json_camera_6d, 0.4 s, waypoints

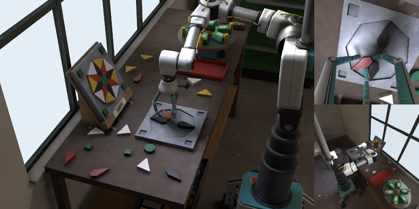R 50 53 1805, 1 79 61, -57 51 -65, 43, tips 0 -28 199, 24 14 200, -25 14 200. Base. Camera 1974, -1 -79 -61
{"arm": {"position": [0.050, 0.053, 1.805], "rotation": [0.823, 0.341, -0.455, -0.568, 0.508, -0.648], "gripper": 0.043, "thumb": [0.000, -0.028, 0.199], "index": [0.024, 0.014, 0.200], "middle": [-0.025, 0.014, 0.200]}, "base": [0.000, 0.000, 0.000]}

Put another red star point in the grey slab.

{"arm": {"position": [0.047, 0.028, 1.795], "rotation": [0.802, 0.357, -0.478, -0.597, 0.495, -0.632], "gripper": 0.050, "thumb": [0.000, -0.031, 0.200], "index": [0.027, 0.016, 0.200], "middle": [-0.028, 0.016, 0.200]}, "base": [0.000, 0.000, 0.000]}
